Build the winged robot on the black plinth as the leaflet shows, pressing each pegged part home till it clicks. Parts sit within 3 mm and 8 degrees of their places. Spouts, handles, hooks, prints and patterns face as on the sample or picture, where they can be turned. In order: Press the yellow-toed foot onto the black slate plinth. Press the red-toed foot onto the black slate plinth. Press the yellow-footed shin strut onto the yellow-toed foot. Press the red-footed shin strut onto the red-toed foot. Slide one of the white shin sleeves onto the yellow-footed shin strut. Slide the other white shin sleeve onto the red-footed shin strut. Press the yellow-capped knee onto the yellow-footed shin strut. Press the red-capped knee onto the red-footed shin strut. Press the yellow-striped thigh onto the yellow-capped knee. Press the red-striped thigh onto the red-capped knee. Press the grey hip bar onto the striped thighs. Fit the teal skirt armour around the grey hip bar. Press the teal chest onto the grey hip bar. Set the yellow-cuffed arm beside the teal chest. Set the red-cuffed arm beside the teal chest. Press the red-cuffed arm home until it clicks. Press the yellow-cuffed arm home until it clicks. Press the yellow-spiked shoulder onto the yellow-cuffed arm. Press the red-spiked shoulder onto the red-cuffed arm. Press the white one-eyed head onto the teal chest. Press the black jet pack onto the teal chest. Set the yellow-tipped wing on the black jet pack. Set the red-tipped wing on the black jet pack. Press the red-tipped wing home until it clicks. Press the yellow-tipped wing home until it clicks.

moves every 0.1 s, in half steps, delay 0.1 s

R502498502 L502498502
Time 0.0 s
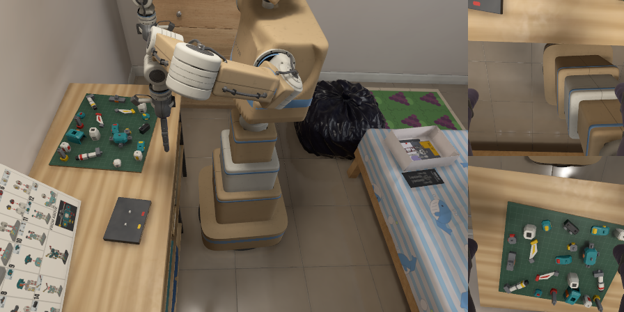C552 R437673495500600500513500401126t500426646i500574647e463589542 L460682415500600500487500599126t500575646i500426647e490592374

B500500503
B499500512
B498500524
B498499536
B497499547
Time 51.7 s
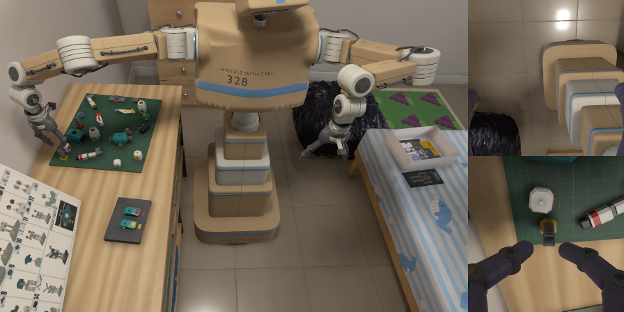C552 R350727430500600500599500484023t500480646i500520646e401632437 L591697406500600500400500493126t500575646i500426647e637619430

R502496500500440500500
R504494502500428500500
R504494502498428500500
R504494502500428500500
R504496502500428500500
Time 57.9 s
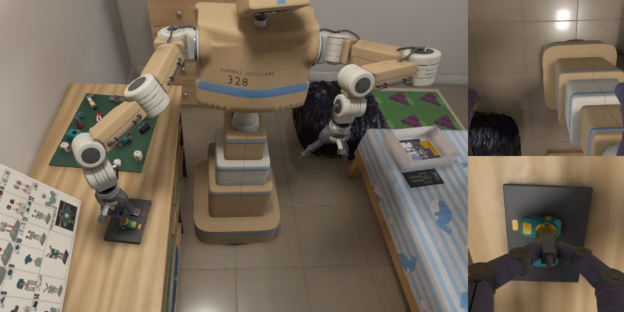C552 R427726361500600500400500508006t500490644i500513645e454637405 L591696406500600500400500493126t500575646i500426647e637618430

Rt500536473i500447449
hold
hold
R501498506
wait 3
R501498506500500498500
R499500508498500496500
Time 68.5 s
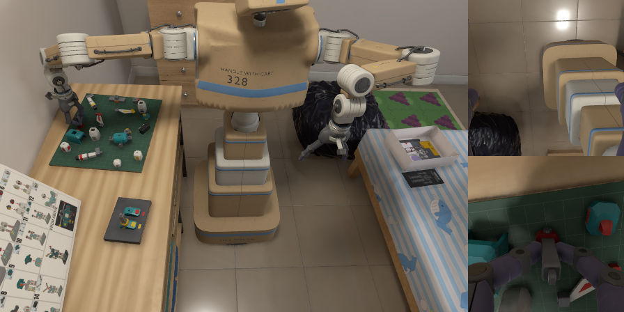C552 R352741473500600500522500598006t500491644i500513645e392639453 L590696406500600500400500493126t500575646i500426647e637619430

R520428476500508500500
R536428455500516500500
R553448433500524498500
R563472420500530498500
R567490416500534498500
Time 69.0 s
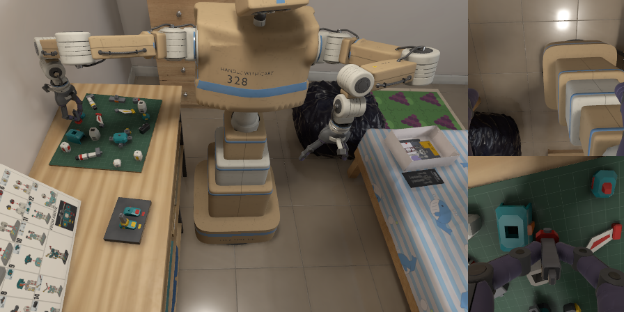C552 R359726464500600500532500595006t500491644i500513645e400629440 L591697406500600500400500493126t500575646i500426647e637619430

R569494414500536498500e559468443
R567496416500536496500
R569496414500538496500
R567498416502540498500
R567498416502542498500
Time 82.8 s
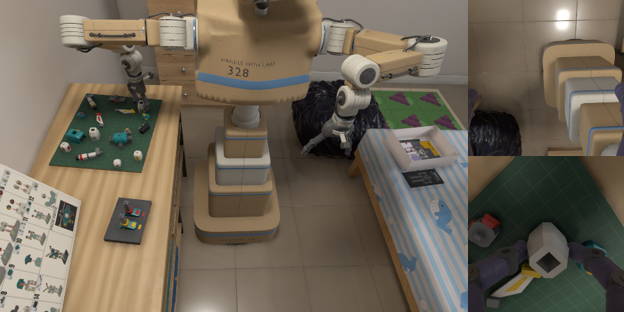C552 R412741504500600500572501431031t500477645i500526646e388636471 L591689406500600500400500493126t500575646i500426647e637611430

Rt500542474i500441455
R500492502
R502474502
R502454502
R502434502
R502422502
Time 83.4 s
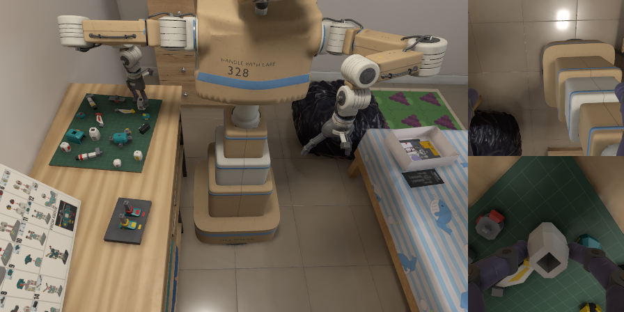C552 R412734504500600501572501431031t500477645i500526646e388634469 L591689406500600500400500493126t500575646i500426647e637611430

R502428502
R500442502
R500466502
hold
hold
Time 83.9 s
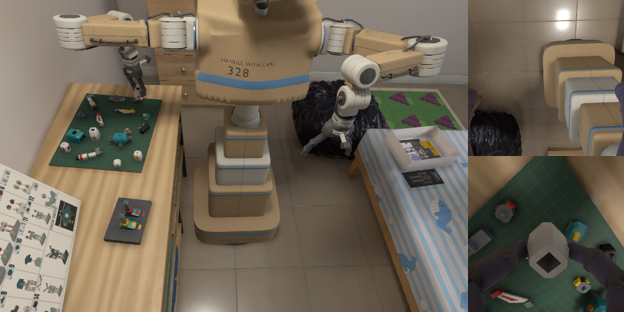C552 R412721504500600501572501431031t500477645i500526646e389630462 L591689406500600500400500493126t500575646i500426647e637611430

hold
hold
L502500502
R502506502e500508498 L502510502e498510498
R502524502e500524498 L502526502e498526498
R502540502e500536500 L502540502e500542498
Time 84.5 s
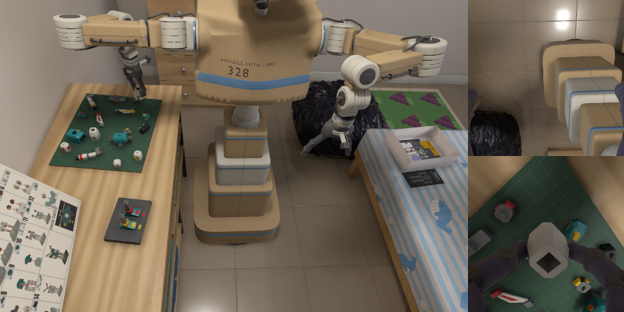C552 R412721504500600500572501431031t500477645i500526646e389630463 L591690406500600500400500493126t500575646i500426647e637611430

R500546502e500542500 L502546502e500548496
R500548504e500542500 L502548504e500548496
R502542504e500542498 L500542504e500544498
R502528502e501538494 L500528502e500536500
R502512500 L502512502
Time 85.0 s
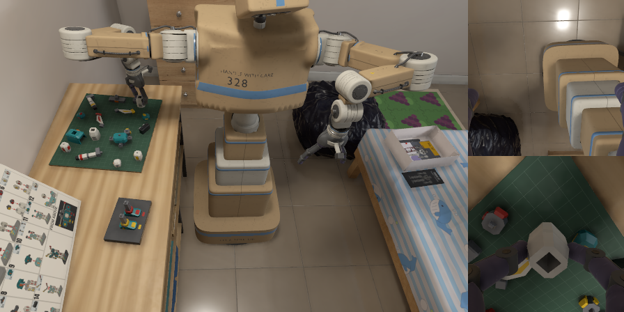C552 R412734504500600501572501431031t500477645i500526646e389641463 L591702406500600500400500493126t500575646i500426647e637623429

hold
hold
hold
hold
R493496485
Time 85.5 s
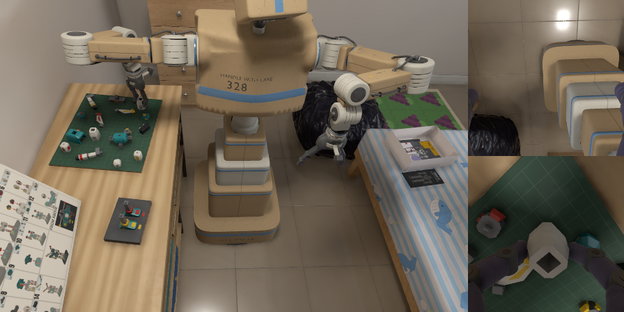C552 R412736504500600500572501431031t500477645i500526646e389644463 L591704406500600500400500493126t500575646i500426647e637626429

R483494463
R479492446
R478490436 L502498502
R484486431500496500500
R488482431500490500500
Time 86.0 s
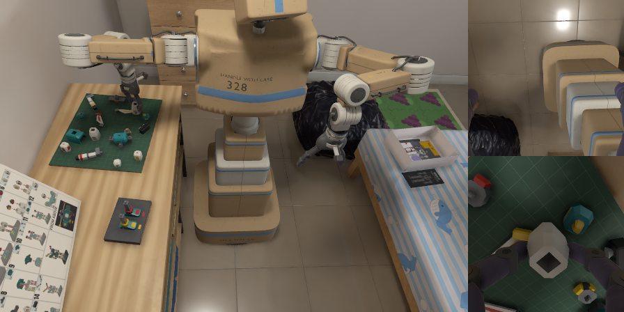C552 R408735493499600500572501431031t500477645i500526646e394638450 L591704406500600500400500493126t500575646i500426647e637626429

R494480432500480498500
R496480430500470498500
R498480430500462498500
R498478432498456500500
R500478430498452498500
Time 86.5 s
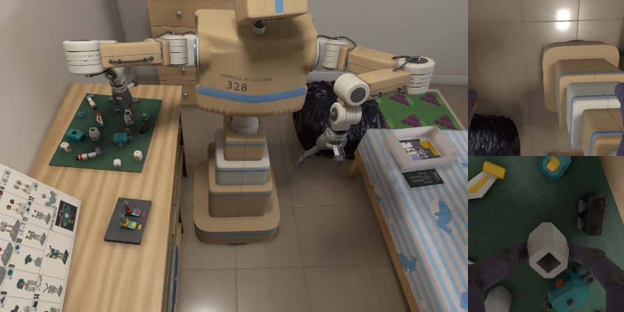C552 R406730474501600501585500447031t500477645i500526646e408629431 L591704406500600500400500493126t500575646i500426647e637626429

R502478430498450498500
R504480431500450498500
R506482431498448498500
R510484431498448498500
R514486431498448498500
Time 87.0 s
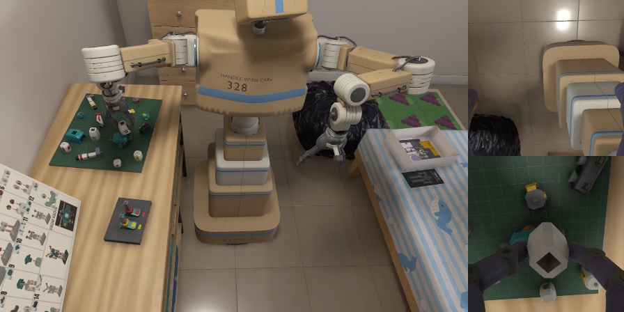C552 R406726455502600501600498490031t500477645i500526646e427624418 L591704406500600500400500493126t500575646i500426647e637625429

R516488430498448498500
R516488432498450498500
R518488430498450498500
R516488430498454498500
R516488430498456498500
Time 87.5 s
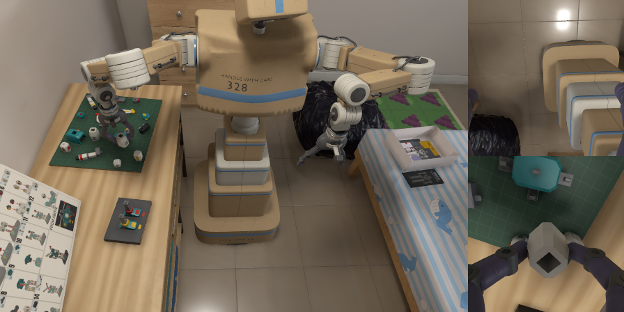C552 R410723436503600501593497536031t500477645i500526646e444622412 L591704406500600500400500493126t500575646i500426647e637625429

R516488430498460498500
R516488432498468498500e538494499
R518488430498476500500e534492501
R516488432498488500500
R516488430t500541475i500441454
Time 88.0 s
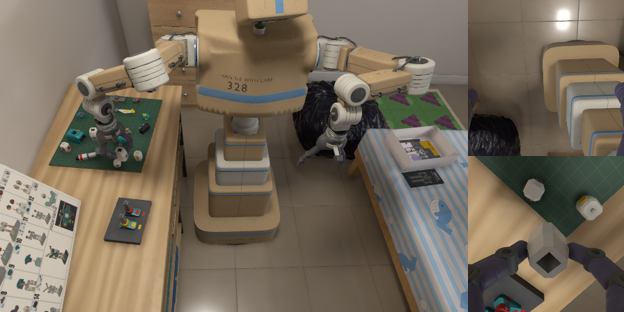C552 R414721417504600502576496565031t500477645i500526646e456621411 L591704406500600500400500493126t500575646i500426647e637626429

R516488430
R516488430
R516488432
R516488432
R516488432
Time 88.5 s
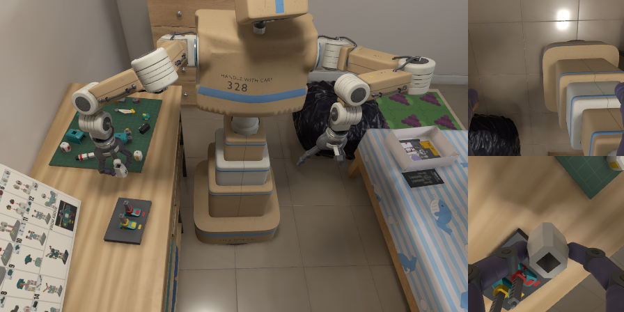C552 R418718398504600502575496566031t500477645i500526646e460620411 L591704406500600500400500493126t500575646i500426647e637625429

R518488430
R516486432
R516484432
R516482434
R516480434
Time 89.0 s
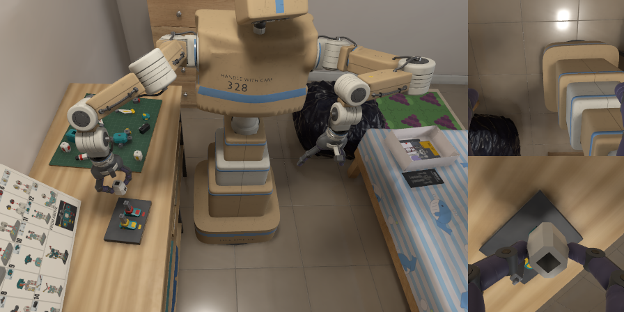C552 R422715379504600502575496566031t500477645i500526646e458621410 L591704406500600500400500493126t500575646i500426647e637625429

R516482434
R516490434
R512510453
R508524473
R503520492
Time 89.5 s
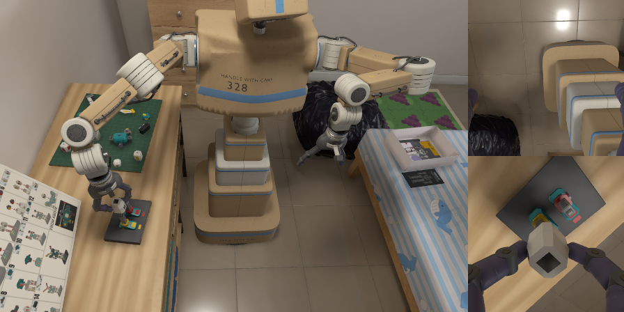C552 R426714362504600502575496566031t500477645i500526646e450626409 L591704406500600500400500493126t500575646i500426647e637625429

R502506500
R502498504
hold
hold
hold
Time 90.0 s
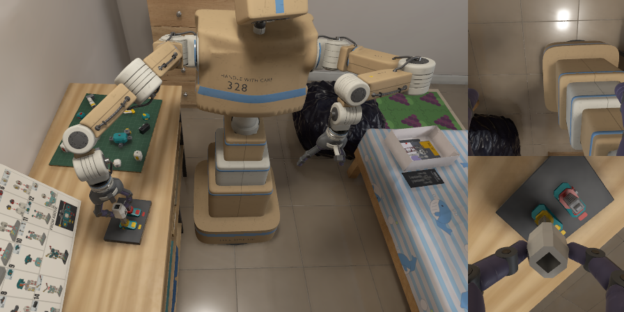C552 R426717360504600501575496566031t500477645i500526646e449628409 L591704406500600500400500493126t500575646i500426647e637625429

R502500502e496516496
R502502502e494522495
R502506504e494522495
R502508504
R500512504
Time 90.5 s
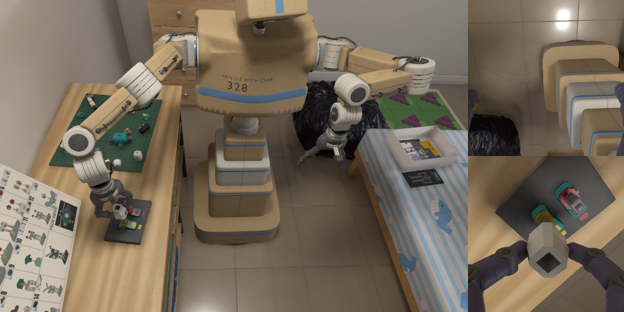C552 R427718360504600501575496566031t500477645i500526646e449631408 L591704406500600500400500493126t500575646i500426647e637625429

R502510504
R502510504
R500510504
R501510506
R501510506
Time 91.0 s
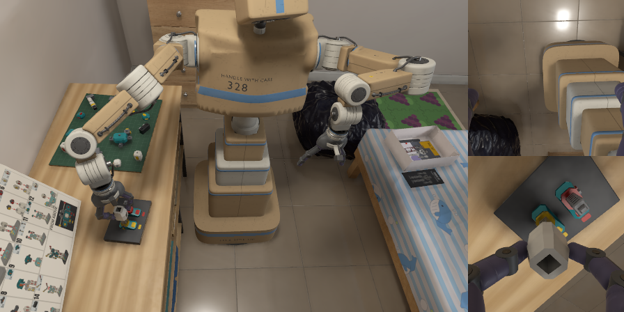C552 R427720360504600501575497566031t500478645i500526646e449633407 L591704407500600500400500493126t500575646i500426647e637625429

hold
hold
R499500506
R499490506
R501482506
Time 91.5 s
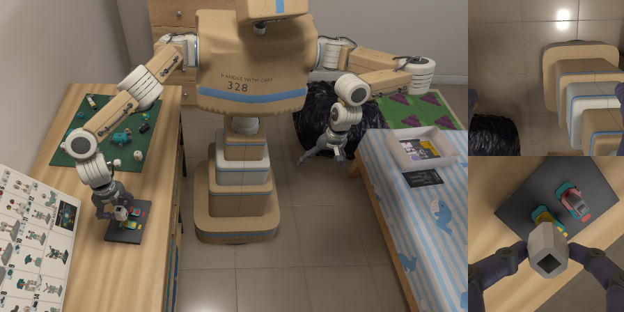C552 R427720360504600501575497566031t500478645i500526646e449633407 L591704406500600500400500493126t500575646i500426647e637626429

R501476506
R503480506
R502490504
hold
hold
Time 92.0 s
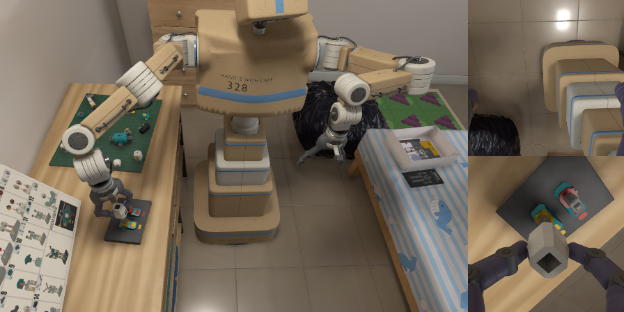C552 R427717360504600501575496566031t500478645i500526646e449630408 L591704406500600500400500493126t500575646i500426647e637625429

R500498504
R500502504500498500500
R500506504
R502510504
R502510502
R502512504
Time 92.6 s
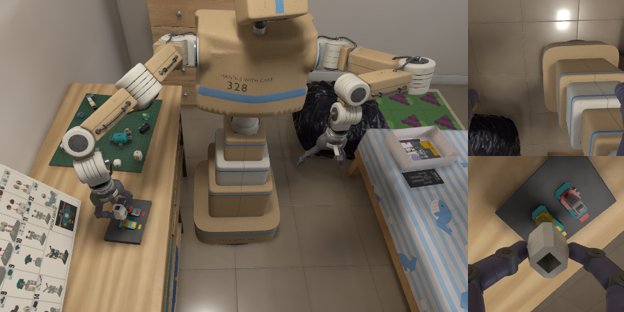C552 R426719360504600501575496566031t500478645i500526646e449632408 L591704406500600500400500493126t500575646i500426647e637625429

R500512504
R500512504
hold
hold
hold
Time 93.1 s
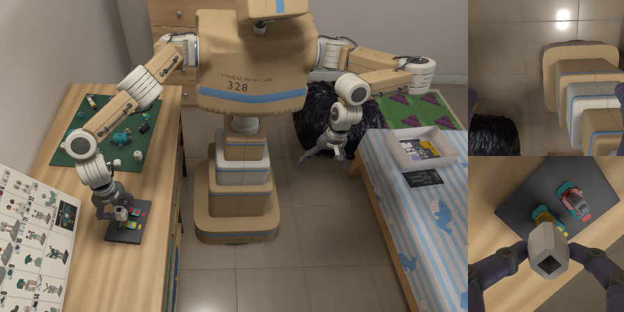C552 R427720360504600501575497566031t500478645i500526646e449633407 L591704407500600500400500493126t500575646i500426647e637625429

R499502506
R499492506t500540477i500441453
R501482506
R501476506
R503480506
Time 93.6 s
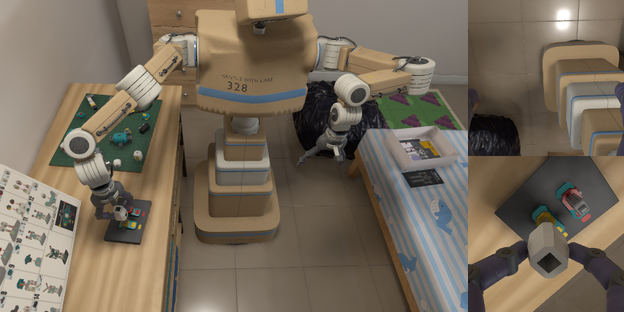C552 R426719360504600501575496566031t500478645i500526646e449632407 L591704406500600500400500493126t500575646i500426647e637626429

hold
hold
hold
R500500504
R502500504500502502500
R502504504
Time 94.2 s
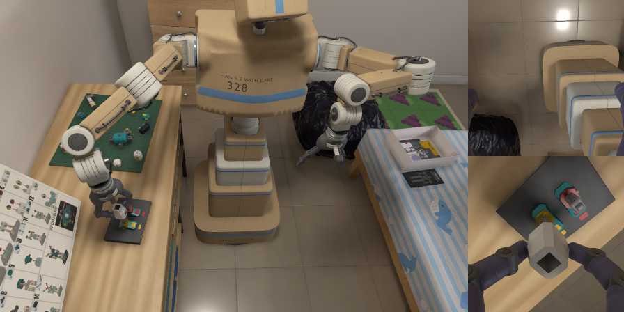C552 R426717360504600501575496566031t500478645i500526646e449631408 L591704406500600500400500493126t500575646i500426647e637625429

R502508504
R500512504
R500512502
R502512504
R502510504
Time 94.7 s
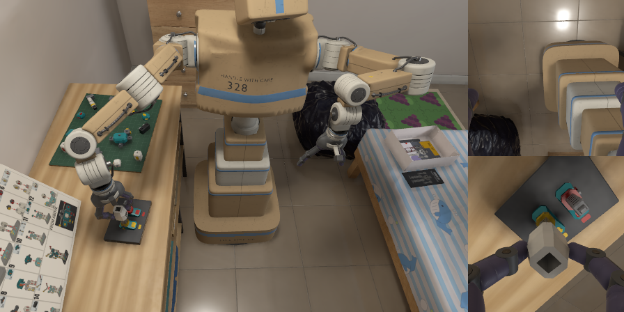C552 R426720360503600501575497566031t500478645i500526646e449633407 L591704406500600500400500493126t500575646i500426647e637625429

R502506504
hold
hold
hold
R502510504
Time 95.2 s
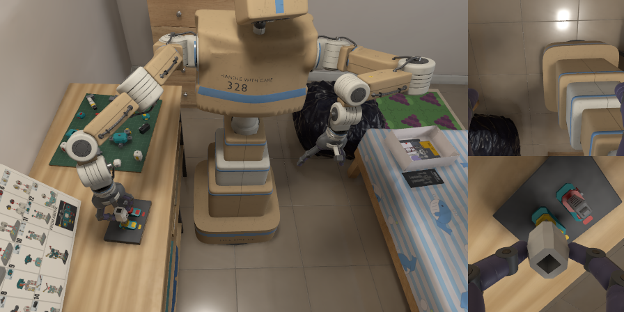C552 R426722360503600501575497566031t500478645i500526646e449634407 L591704406500600500400500493126t500575646i500426647e637625429

R502524504
R502532504
R502530502
R502528502
R502524502
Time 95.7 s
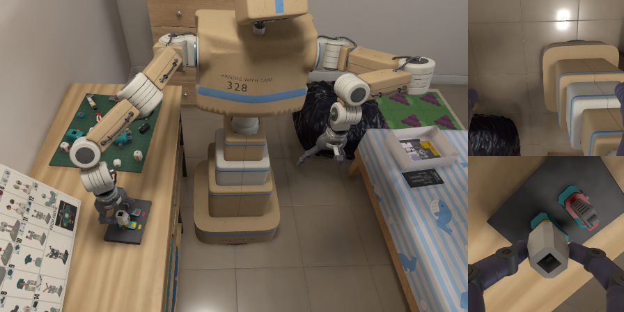C552 R426729360503600502575496566031t500478645i500526646e449638406 L591704406500600500400500493126t500575646i500426647e637625429

R502514502
hold
hold
R500496504
hold
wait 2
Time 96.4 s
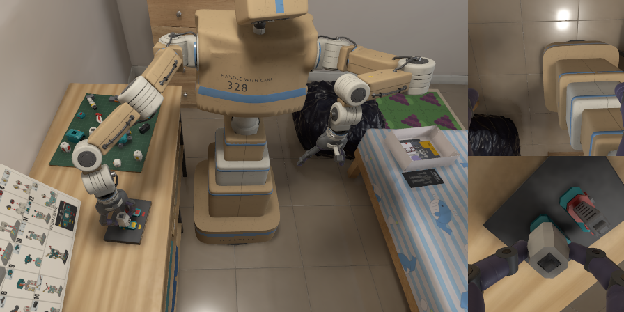C552 R426732360503600501575497566031t500478645i500526646e449640406 L591704406500600500400500493126t500575646i500426647e637625429

Rt500535482i500445462
Rt500516495i500472490
Rt500499500i500500501
R502498502t500498500i500502500
Rt500496500i500504500
Rt500493500i500504499
Rt500493500i500504499
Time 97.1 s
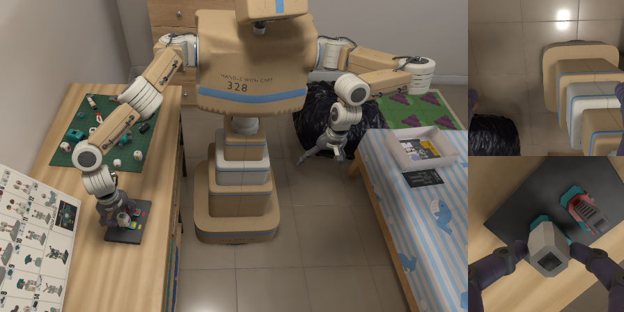C552 R426732360503600501575497566038t500474645i500529647e449640406 L591704406500600500400500493126t500575646i500426647e637625429

Ri500502500
Rt500498501
Ri500499500
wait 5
R501496506
hold
hold
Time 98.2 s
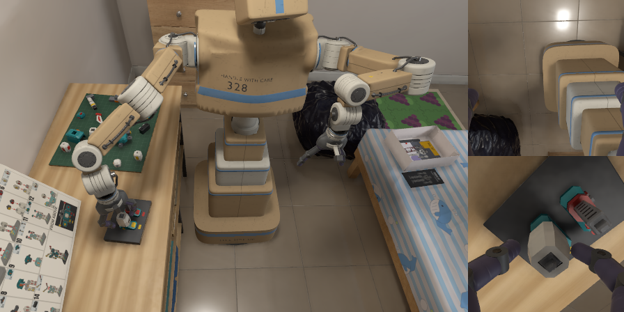C552 R426732360503600501575497566047t500467646i500532647e449640406 L591704406500600500400500493126t500575646i500426647e637625429

hold
R504466504
R503434508e506472503
R492416527500494500500e515450509
R478422552500488500500t500502500i500499500
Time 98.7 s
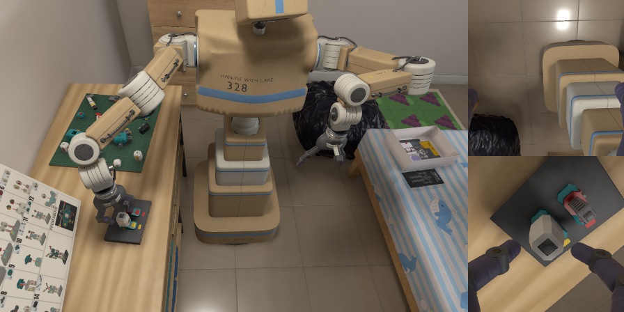C552 R426723361503600501575497566047t500467646i500532647e450636406 L591704406500600500400500493126t500575646i500426647e637625429

R466448575500484500500t500501500
R453474590500480500500e521472508
R450498597500476500500e506484505
R446510599500474502500e498494502
R448514599500472502500e490510497
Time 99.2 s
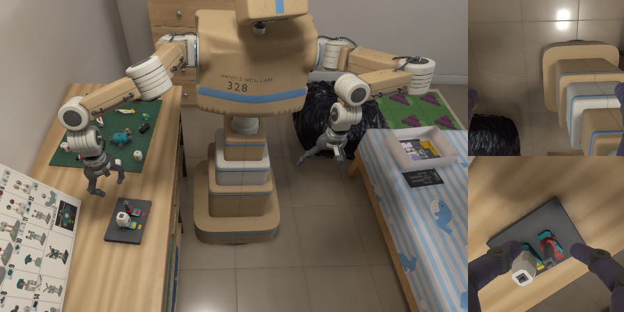C552 R415715382503600500562498578046t500469646i500531647e456625409 L591704406500600500400500493126t500575646i500426647e637626429

R448512597502472502500e478510498
R448514599502470502500e466502503
R448514599500470502500
R448512597500470502500
R448512597500468502500
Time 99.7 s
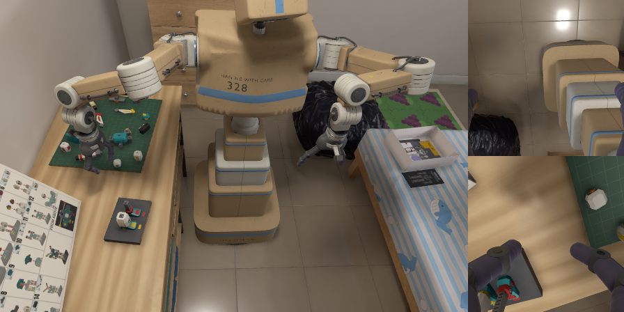C552 R401719407502600500540499592046t500469646i500531647e450626409 L591704406500600500400500493126t500575646i500426647e637626429

R448512595500470502500
R446512599500470502500e429502520
R450512597500470502500e426498528
R450512599500470500500
R450512595500474502500
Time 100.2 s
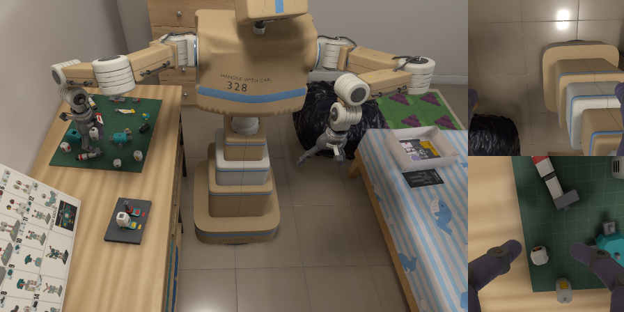C552 R387723433501600500514500599046t500469646i500531647e432628413 L591704406500600500400500493126t500575646i500426647e637625429

R450512595500476502500
R452514592500478502500
R453518586500480502500
R465526565500486502500
R479528542500492502500
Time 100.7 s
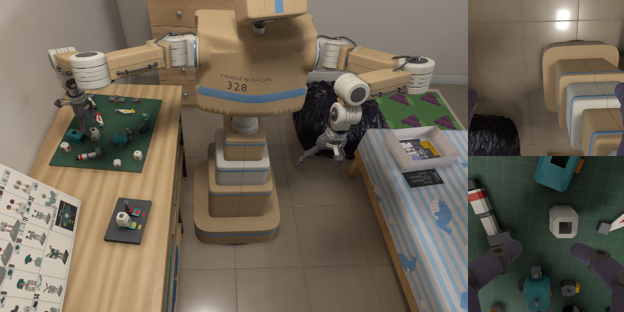C552 R374728456501600500493500600046t500469646i500531647e412635425 L591704406500600500400500493126t500575646i500426647e637626429

R492518521
hold
hold
hold
hold
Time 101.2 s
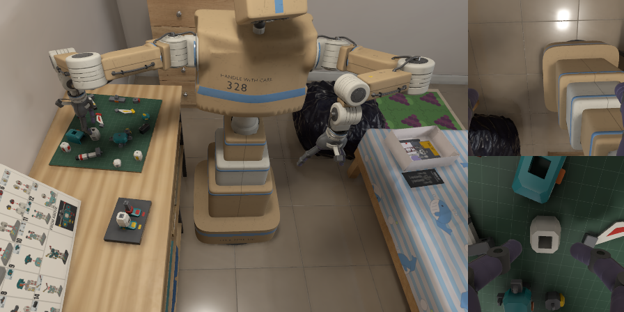C552 R372732460500600500491500600046t500469646i500531647e407638428 L591704406500600500400500493126t500575646i500426647e637626429

hold
R502496500
hold
R502498500
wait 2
R502522502
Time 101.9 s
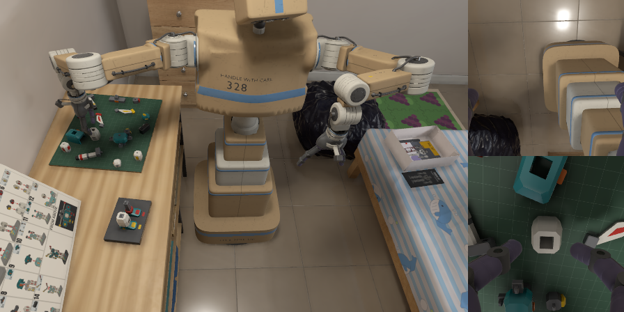C552 R372732459500600500491500600046t500469646i500531647e408638428 L591704406500600500400500493126t500575646i500426647e637626429

R502548502
R502552502
R502540502500500500500
R502520502
hold
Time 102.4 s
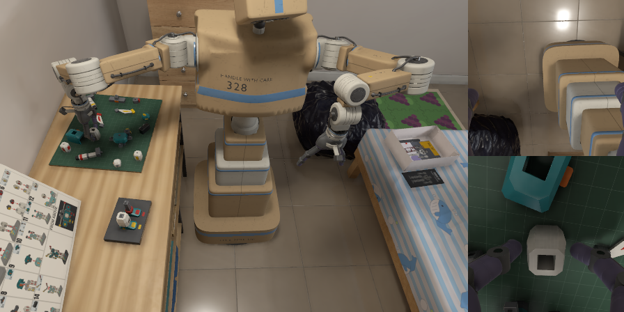C552 R372742459500600500491500600046t500469646i500531647e406644429 L590704406500600500400500493126t500575646i500426647e637626429

hold
Rt500507500i500494500
Rt500513500i500488500
Rt500513500i500488500
Rt500503500i500492500
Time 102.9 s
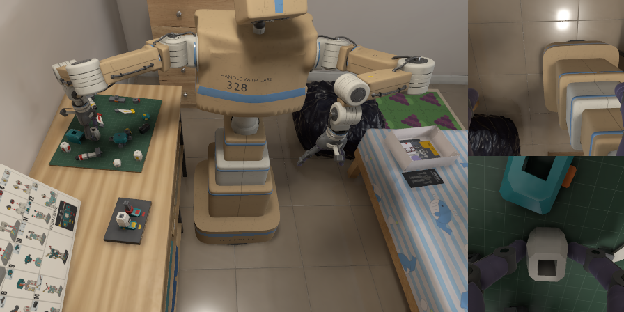C552 R372743459500600500491500600032t500476647i500525647e406644429 L591704406500600500400500493126t500575646i500426647e637626429

Rt500517493i500475490
Rt500533482i500453472
Rt500544470i500443453
Rt500543471i500443454
Rt500543472i500441453
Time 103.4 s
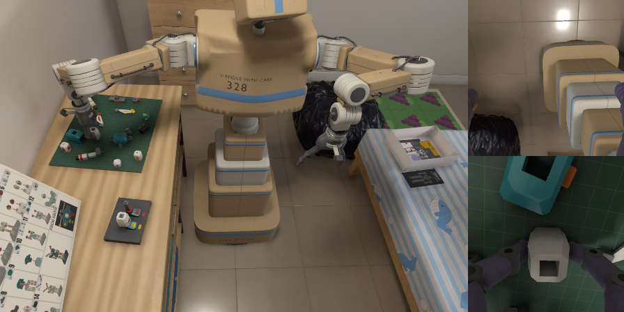C552 R372743459500600500491500600028t500479645i500524647e406644429 L591704406500600500400500493126t500575646i500426647e637626429

Ri500441453
hold
R502494500
R507476493500496500500
R516456479500492500500
R534452453500482500500
R548456432500472500500
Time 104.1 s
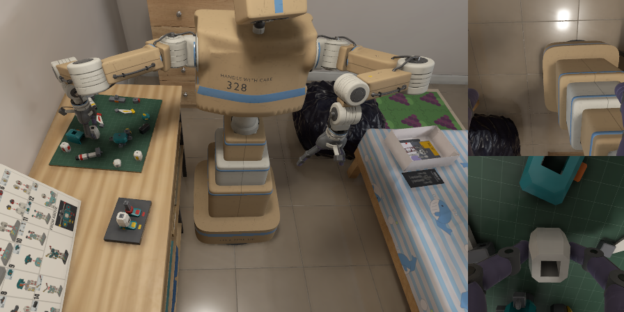C552 R374738456500600500487500599028t500480645i500524647e408642427 L591704406500600500400500493126t500575646i500426647e637626429

R557464417500464500500
R559470415500462500500
R559472415500458500500e592476452
R559472417500456500500e587478464
R559472415500454500500e590480470
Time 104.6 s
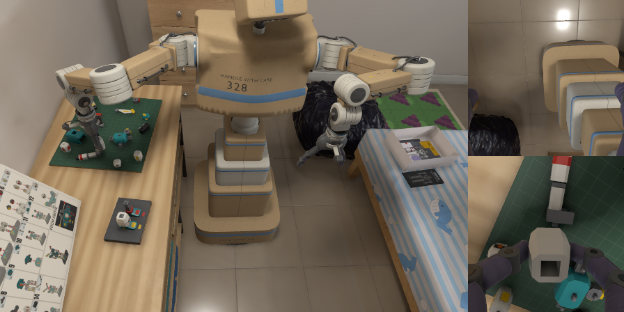C552 R389729434499600501454499589028t500480645i500524647e429635413 L591704406500600500400500493126t500575646i500426647e637626429

R559472413500452500500e588484476
R557472415500452500500e585486483
R559472415500452500500e579488489
R559472415500452500500e576490494
R559472413500452502500e568486500
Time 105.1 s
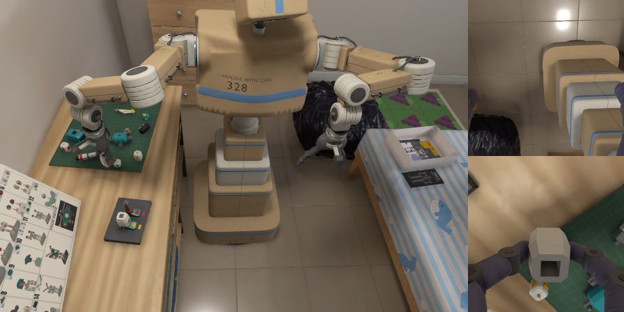C552 R404723410498600501421498561028t500480645i500524647e451631407 L591704406500600500400500493126t500575646i500426647e637625429

R557472415500454502500e556488503
R559470415500454500500e547490504
R559472417502458500500e531482507
R557474415500462500500e521480508
R553480417500466500500e512490505
